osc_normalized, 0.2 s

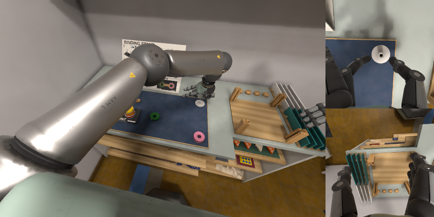R 473 -505 239, 0 0 -100, 0 100 0, 126, tips 0 -75 145, 23 74 147, 0 74 147, -23 74 147. L 692 -108 73, 33 -2 -94, -6 -100 0, 40, tips 0 30 145, 23 -102 129, 0 -28 146, -23 -103 129. Base. Head 12 50. Camera 131 12 595, 63 13 -77, 20 -98 0

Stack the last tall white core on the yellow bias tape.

[0.000, 0.000, 0.000, 0.000, 0.000, 0.000, -1.00, 0.000, 0.000, 0.000, 0.000, 0.000, 0.000, 0.000, 0.000, 0.000, 0.000, 0.000, 0.000, 0.011, -0.030, -0.006, 0.003, -0.006, -0.028, 0.37, 0.000, 0.000, 0.000, 0.000, 0.000, 0.000, 0.000, 0.000, 0.000, 0.000, 0.000, 0.000, 0.000, 0.000, 0.000, 0.000, 0.000]
